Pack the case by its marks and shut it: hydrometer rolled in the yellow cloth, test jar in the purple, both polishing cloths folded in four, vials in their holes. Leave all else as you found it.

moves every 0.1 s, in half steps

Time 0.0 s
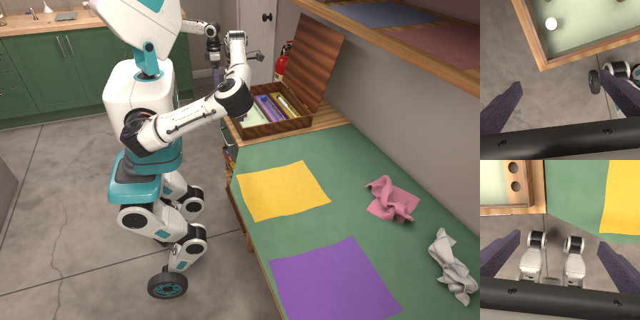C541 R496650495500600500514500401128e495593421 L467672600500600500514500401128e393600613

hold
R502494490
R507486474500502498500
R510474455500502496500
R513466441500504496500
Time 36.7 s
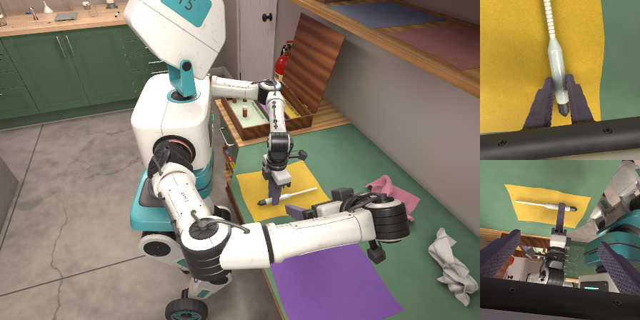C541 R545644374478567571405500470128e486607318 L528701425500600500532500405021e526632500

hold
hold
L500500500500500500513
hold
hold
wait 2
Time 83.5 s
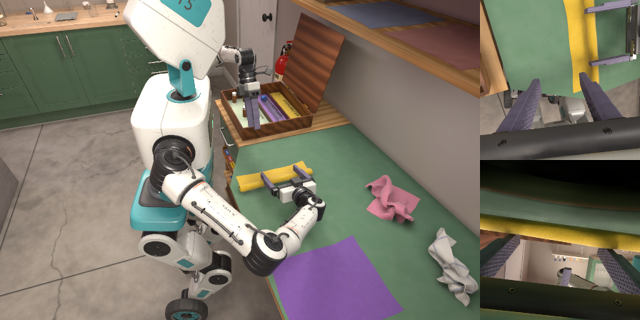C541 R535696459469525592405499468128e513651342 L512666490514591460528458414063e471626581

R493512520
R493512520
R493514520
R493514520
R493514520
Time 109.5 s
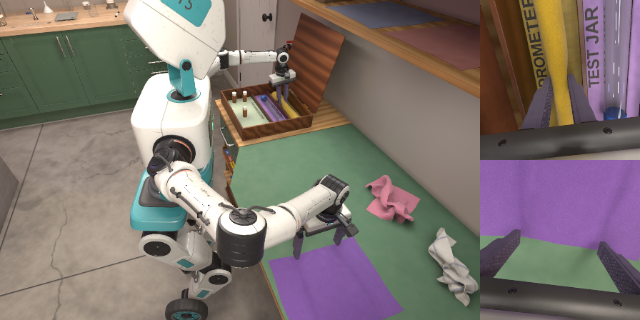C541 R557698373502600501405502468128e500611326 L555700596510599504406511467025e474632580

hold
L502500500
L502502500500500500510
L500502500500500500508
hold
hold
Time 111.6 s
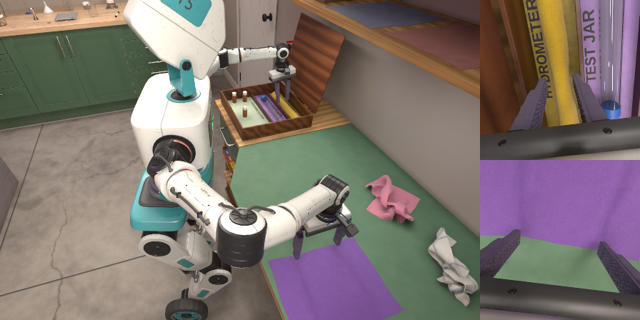C541 R557698373502600501405502468128e500611326 L555694596510599504406511467042e474631580

L488454491498502502500
L477462483498502504503
L465476472498500508500
L456488460496500510500
L452492456496500508500
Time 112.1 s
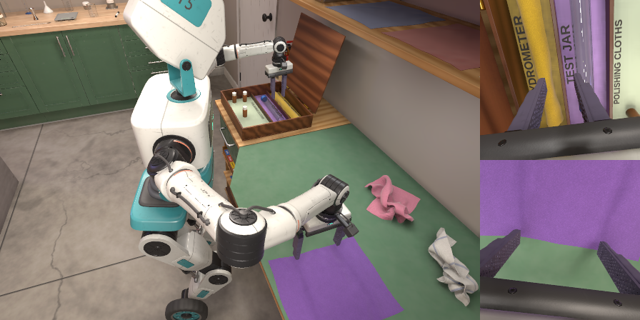C541 R557698373502600501405502468128e500611326 L546686589505600502405505468045e469629582

L452494458496500508500
L462498468496500508500
L473506475496502506500
L485514485498502504500
L494518494
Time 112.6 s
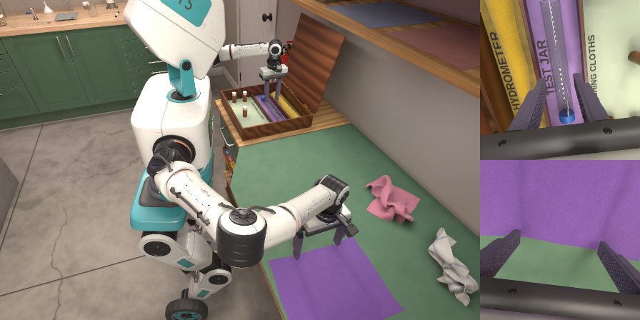C541 R557698373502600501405502468128e500611326 L538687582500600500405500468045e464628583

L500512500
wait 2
L500500500
L500502500
L500508500
L500516500
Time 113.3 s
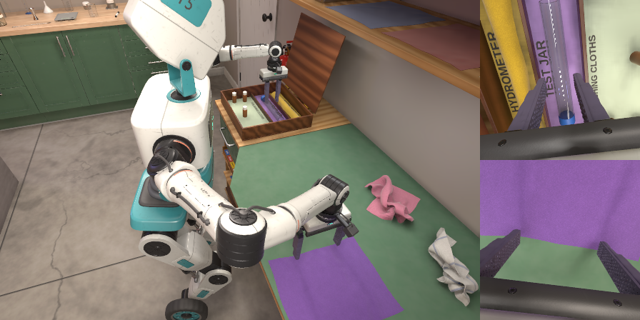C541 R557698373502600501405502468128e500611326 L538689582500600500405500468045e464629583

L500526500
L500534500
L498538500500498500500
L498536500
L500528500
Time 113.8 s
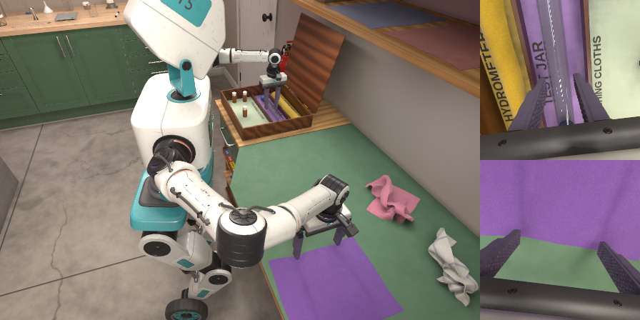C541 R557698373502600501405502468128e500611326 L538698582500600500405499468045e463630583

L500516500
L500508500
hold
hold
hold
L500500500500500498497
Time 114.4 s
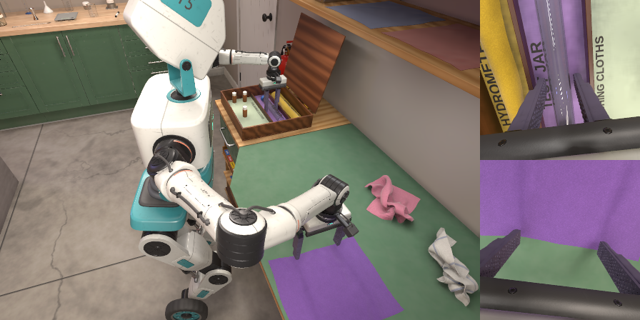C541 R557698373502600501405502468128e500611326 L538700582500600500405500468045e463630583

hold
L500500500500500500500
L500500500500500502497
L500498500500500500497
L500498500500500500497
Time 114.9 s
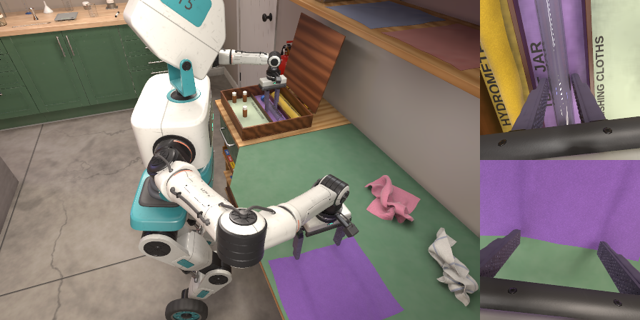C541 R557698373502600501405502468128e500611326 L538700582500600500405500468039e463630583

L500500500500500500497
L502500500500500500497
L500500500500500500497
hold
L500500500500500500497
hold
L500500500500500500497
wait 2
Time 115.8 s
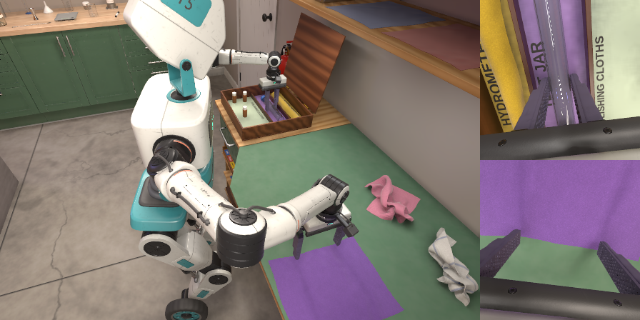C541 R557698373502600501405502468128e500611326 L538700582500600500405500468035e463630583

R500504500
R500510498500500502500
R500516496
R502518496498500502500
R502514496498502502500
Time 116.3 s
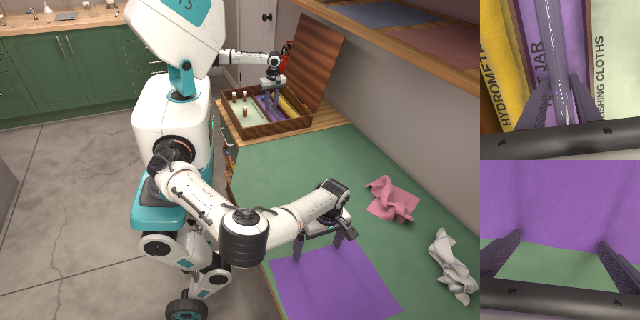C541 R557701372501600501405501468128e501612326 L538700582500600500405500468035e463630583

R500510498
hold
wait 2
R500500500
R500502500
R500504500
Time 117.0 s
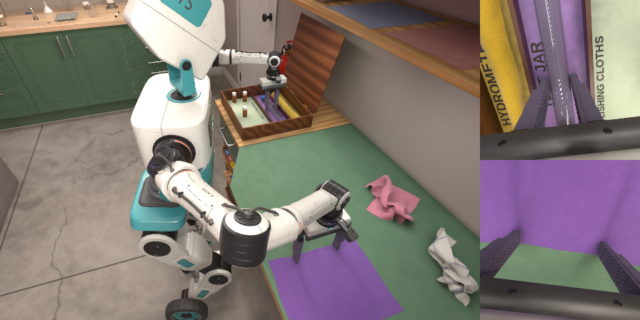C541 R557702372500600501405500469128e501612327 L538700582500600500405500468035e463630583

hold
R500502500
hold
R498504504
R497504512
R493504524
R492504534
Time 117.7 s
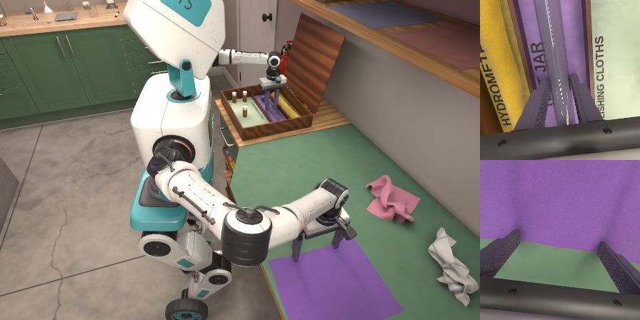C541 R556703374500600500405500469128e502612327 L538700582500600500405500468035e463630583

R490504539
R490504541
R490506541
R488506543
R488506543
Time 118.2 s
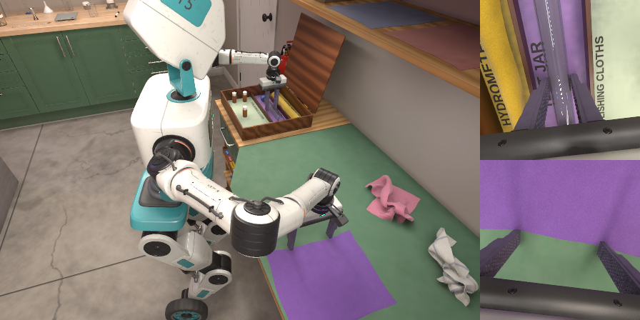C541 R554703384500600500405500468128e506611331 L538700582500600500405500468035e463630583

R488506543
R488506543
R488506543
R488506543
R488506545
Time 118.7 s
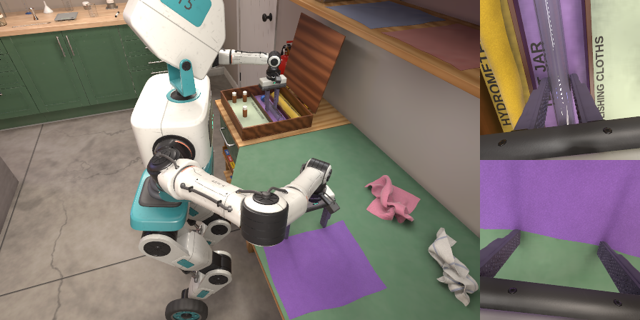C541 R551703394500600499405500468128e511610336 L538700582500600500405500468035e463630583

R490506539
R491506532
R493506522
hold
hold
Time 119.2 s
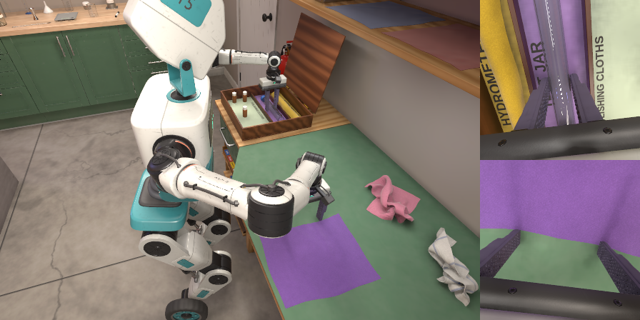C541 R549703401500600499405500468128e514610340 L538700582500600500405500468035e463630583

hold
R500494498
R502490492502498502500
R507492478
R510496465502500500500
R512498459
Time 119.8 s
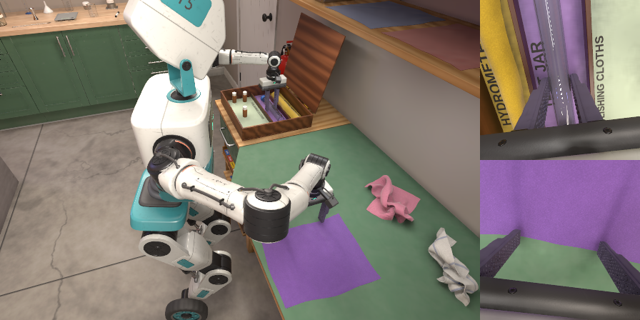C541 R550701397499600500405499468128e511610337 L538700582500600500405500468035e463630583

R514502461
R509508476
R503512488
R502508496
hold
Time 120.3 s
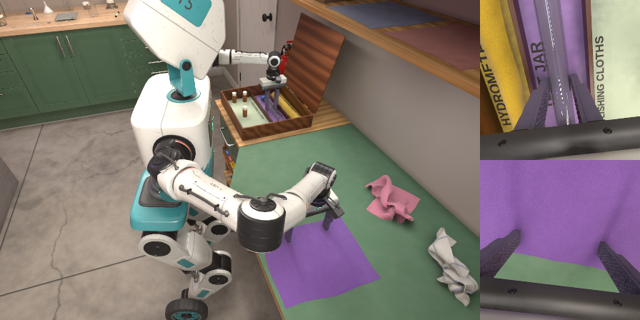C541 R553703390499600501405500468128e509612334 L538700582500600500405500468035e463630583

hold
R500502500
R500504500
hold
R500506500
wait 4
R500506502
R498506506
R497506514
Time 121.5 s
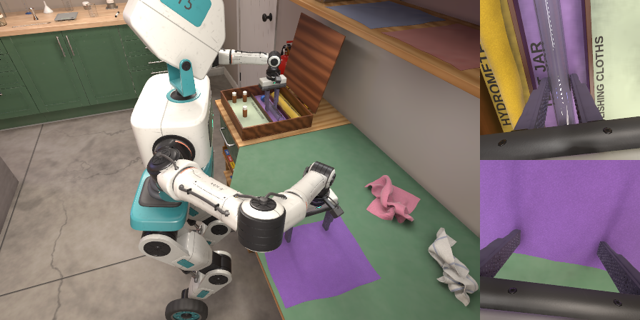C541 R553703391500600500405500468128e509612334 L538700582500600500405500468035e463630583

R493506526
R490506535
R488506537
R488506537
R488506537
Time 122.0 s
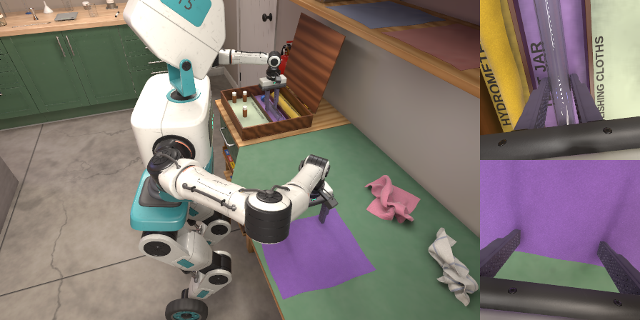C541 R551703399500600500405500468128e512611338 L538700582500600500405500468035e463630583

R488506537
R488506537
R488506539
R488506539
R488506537
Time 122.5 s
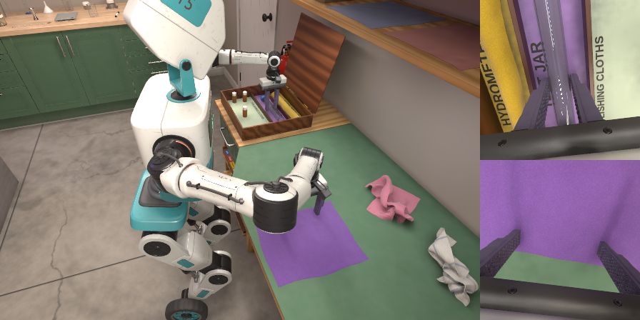C541 R548703407500600500405500468128e516611343 L538700582500600500405500468035e463630583

R488506537
R488506537
R488506537
R488508537
R488506539
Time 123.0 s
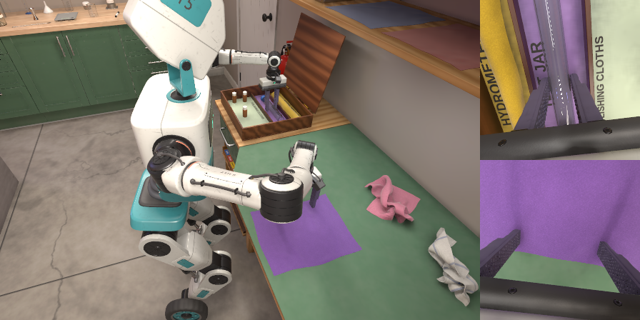C541 R546703416500600500405500468128e520611349 L538700582500600500405500468035e463630583

R488506539
R488506537
R488506537
R488506537
R488506537
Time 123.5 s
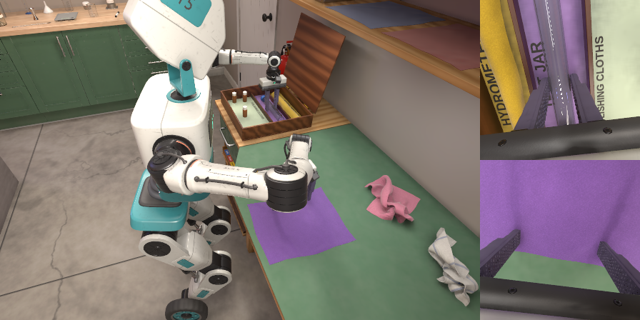C541 R544703423500600500405500468128e523611355 L538700582500600500405500468035e463630583

R488506537
R488506537
R489506531
R491506522
R493506514
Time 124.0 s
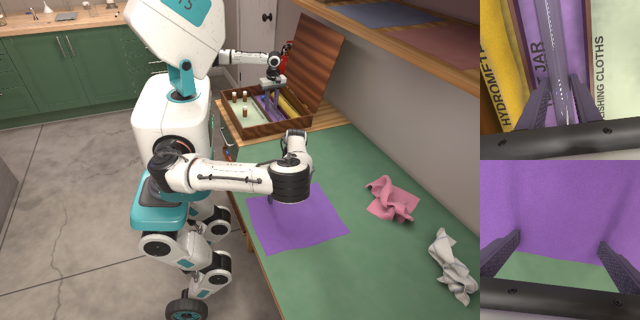C541 R541703431500600500405500468128e526611361 L538700582500600500405500468035e463630583

hold
R496506506
hold
R496506506
R497506512
R495506518
R491506526
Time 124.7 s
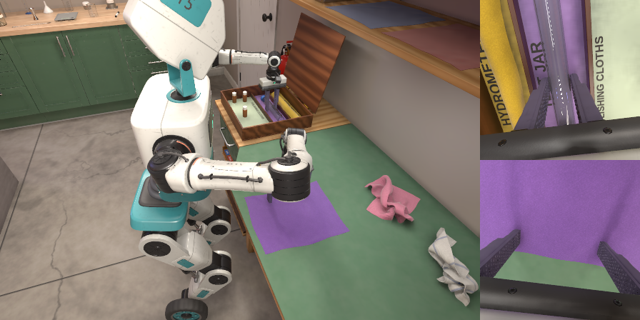C541 R541703432500600500405500468128e526611363 L538700582500600500405500468035e463630583

R490506535
R490506537
R490506537
R490506537
R488506539502498502500
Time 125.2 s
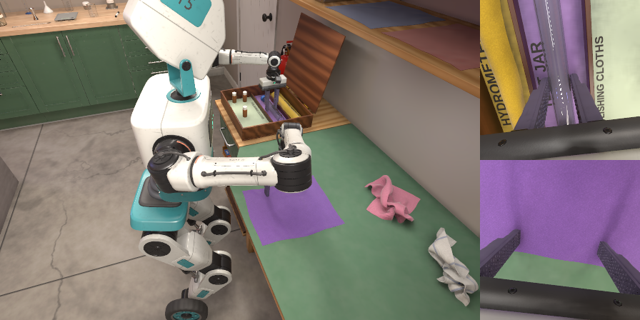C541 R539703440500600500405500468128e528611370 L538700582500600500405500468035e463630583

R488506539
R488506537
R490506537
R488506537
R488506537
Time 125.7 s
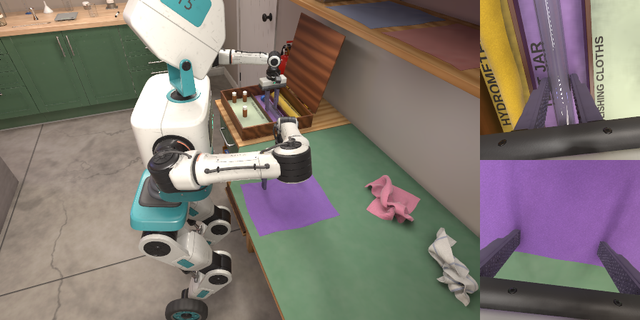C541 R537703449500600500405500468128e530612378 L538700582500600500405500468035e463630583

R488506537502498502500
R488506537
R488506537
R488504539
R490506537
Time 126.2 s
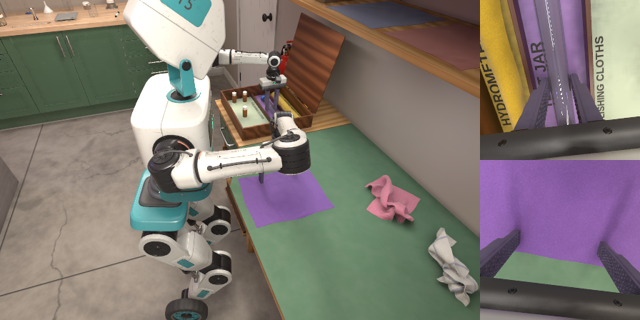C541 R535703458500600500406500467128e530613386 L538700582500600500405500468035e463630583

R490506535
R488506537502498502500
R488506537
R488506537
R489506531
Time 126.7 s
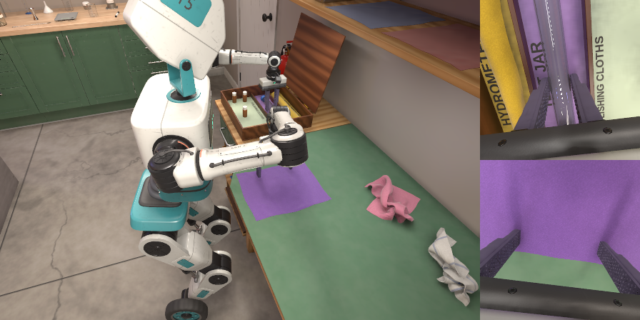C541 R533703466500600500406500467128e530614394 L538700582500600500405500468035e463630583

R491504524
hold
hold
hold
R498498502
R498496502
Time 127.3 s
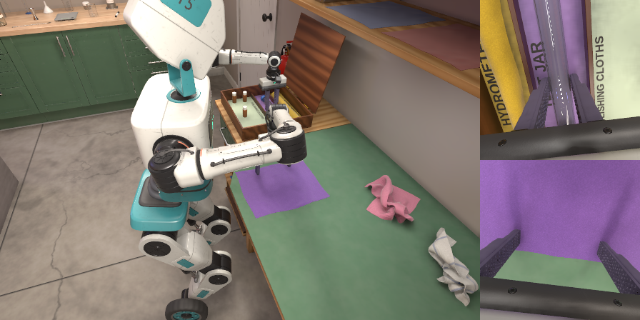C541 R532702469500600501406500466128e530614396 L538700582500600500405500468035e463630583

R498492502
R500486500
R500482498
R500484498
R500488498
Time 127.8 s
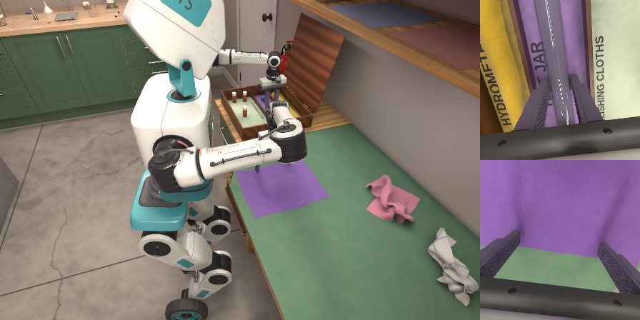C541 R531699469499600501406500466128e530612395 L538700582500600500405500468035e463630583

R500492500
hold
hold
hold
R501490484500498500500 L500484500
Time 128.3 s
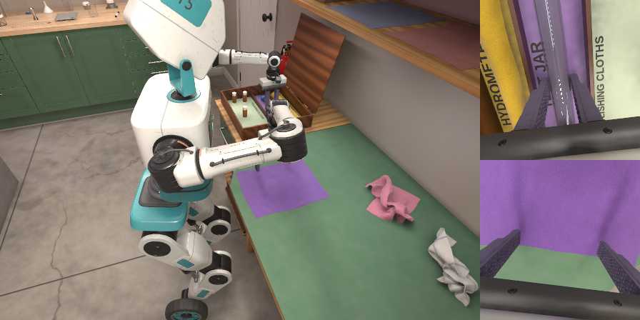C541 R531698468499600501406499466128e530612395 L538700582500600500405500468035e463630583

R502478464500494498500 L500464498
R504466448500492498500 L500444498
R503462438498492500492 L498436496
R501466428500486500500 L499434488
R498476422502478500479 L499440476
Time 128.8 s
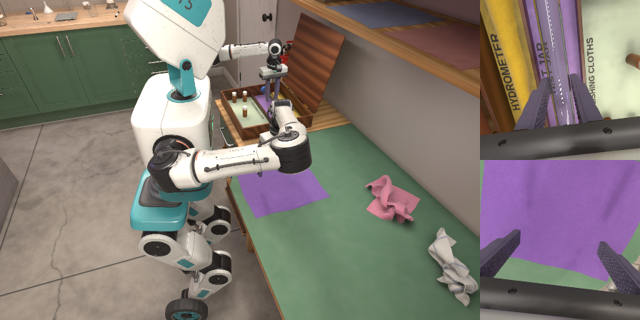C541 R532690454500600501409501458128e529607380 L538686580500600500405500468035e463628583

R498486420502472500500 L500454460502490500500
R496492420502470500472 L502468448502478500500
R496496418504468500500 L503482434500472500500
R498498418504468500487e466504411 L502490424498470500500
R496498418502468500500 L502492420498470502500
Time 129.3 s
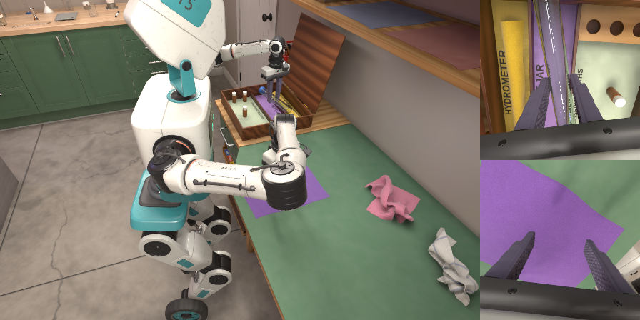C541 R532687432500600506425504434082e522607355 L539678565501600501413501450035e467628582

R496496418502468500487 L502492420500470502500
R496498418504468500500 L502494420500470500500e534496490
R494498418504468500488 L502494420498472500500
R494498418504468500500 L502492420498472500500
R496498418504466500487 L502494420498470500500
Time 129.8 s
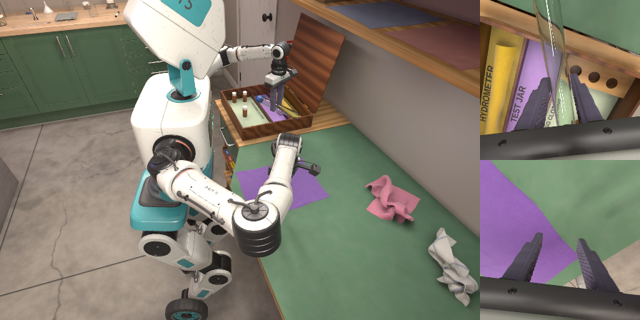C541 R530686407499599510451509413047e507612332 L539676541500600501432501426035e477628579

R496498418502466500500 L500494420500470500500
R496496420502468500491 L500496420500472500500
R497498428502472500500 L502498420498472500500
R497498440502476500495 L500502420498472500500e549498472
R498498454502482500500e461504480 L498506420500474500500e547496468
